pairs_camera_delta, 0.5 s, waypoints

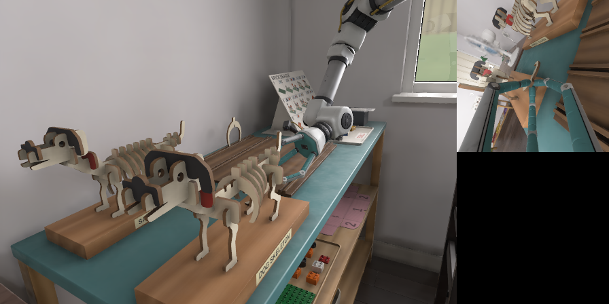R 95 62 747, -73 53 -44, 32 82 47, 4, tips 0 -11 200, 6 2 199, -6 2 200. Base. Camera 342, -5 -96 -29

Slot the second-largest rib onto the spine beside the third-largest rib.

position x=+29 y=-48 z=+15 rotation rx=+1.1 ry=+1.9 rz=-2.0 grip=+2 thumb thumb_x=+0 thumb_y=+17 thumb_z=-7 index index_x=-4 index_y=-13 index_z=-4 middle middle_x=+4 middle_y=-12 middle_z=-3 | base forward=+0 left=+0 turn_left=+0.0
